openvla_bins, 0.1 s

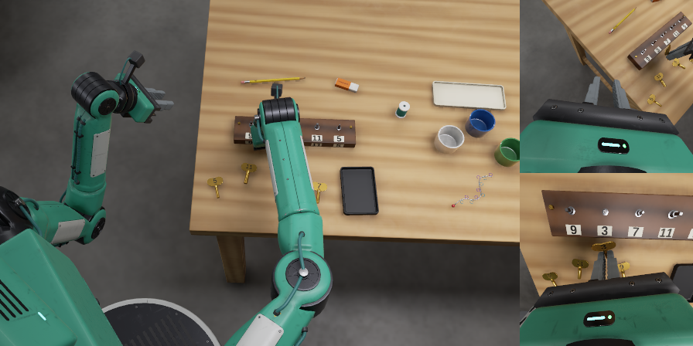R 36 -61 1295, -1 28 96, 98 -16 6, 5. L -225 -170 1226, 49 -7 87, 63 72 -30, 25. Camera 1212, 1 -40 -92

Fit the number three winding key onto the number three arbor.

128 125 125 140 131 135 1 128 128 128 128 128 128 57
